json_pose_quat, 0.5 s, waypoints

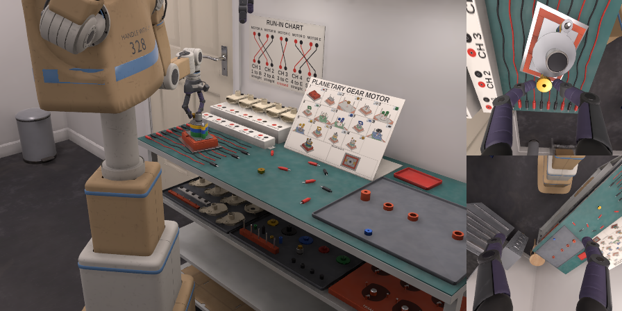R 385 -140 639, 0 0 -100, 0 100 0, 126, tips 0 -74 146, 0 74 147. L 81 642 119, 0 1 -100, -56 -83 0, 28, tips 0 22 146, 0 -22 147. Base. Camera 520 -1330 809, -13 91 -40, 99 14 -1
{"right": {"position": [0.385, -0.140, 0.639], "rotation": [0.001, 0.000, -1.000, 0.001], "gripper": 0.126, "thumb": [0.000, -0.074, 0.146], "index": [0.000, 0.074, 0.147]}, "left": {"position": [0.081, 0.642, 0.119], "rotation": [0.003, -0.956, 0.294, 0.003], "gripper": 0.028, "thumb": [0.000, 0.022, 0.146], "index": [0.000, -0.022, 0.147]}, "base": [0.000, 0.000, 0.000]}

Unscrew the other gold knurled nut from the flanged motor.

{"right": {"rotation": [0.000, 0.000, -1.000, 0.001]}, "left": {"rotation": [0.003, -0.621, 0.784, 0.002], "gripper": 0.031, "thumb": [0.000, 0.023, 0.146], "index": [0.000, -0.024, 0.147]}}
